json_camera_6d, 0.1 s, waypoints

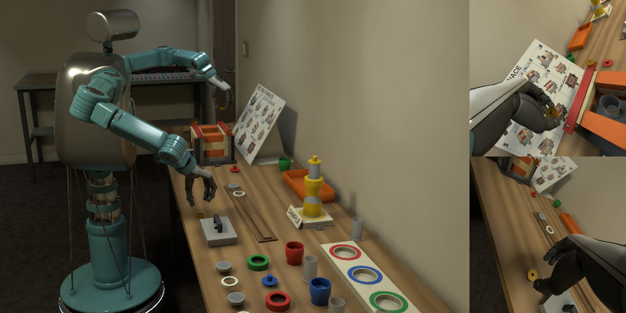R -112 137 1554, 0 95 32, 73 -22 64, 43, tips 15 18 124, 21 76 125, 4 76 125. L -56 -224 2180, 1 94 33, -96 -8 28, 19, tips 16 -28 125, 22 -63 126, 4 -61 125. Base. Camera 699, -1 -95 -32
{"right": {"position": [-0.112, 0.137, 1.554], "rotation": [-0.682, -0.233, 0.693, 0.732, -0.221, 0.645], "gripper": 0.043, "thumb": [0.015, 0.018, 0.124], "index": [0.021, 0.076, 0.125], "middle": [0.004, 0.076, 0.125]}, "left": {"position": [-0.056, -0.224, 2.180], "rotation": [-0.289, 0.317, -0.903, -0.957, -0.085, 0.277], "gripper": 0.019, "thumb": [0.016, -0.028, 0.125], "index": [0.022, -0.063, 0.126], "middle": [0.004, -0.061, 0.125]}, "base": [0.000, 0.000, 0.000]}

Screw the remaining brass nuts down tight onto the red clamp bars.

{"right": {"position": [-0.112, 0.182, 1.571], "rotation": [-0.678, -0.239, 0.695, 0.735, -0.223, 0.640], "gripper": 0.043, "thumb": [0.015, 0.018, 0.124], "index": [0.021, 0.076, 0.125], "middle": [0.004, 0.076, 0.125]}, "left": {"position": [-0.056, -0.223, 2.180], "rotation": [-0.290, 0.312, -0.905, -0.957, -0.096, 0.274], "gripper": 0.005, "thumb": [0.016, -0.040, 0.122], "index": [0.020, -0.055, 0.124], "middle": [0.004, -0.059, 0.124]}, "base": [0.000, 0.000, 0.000]}
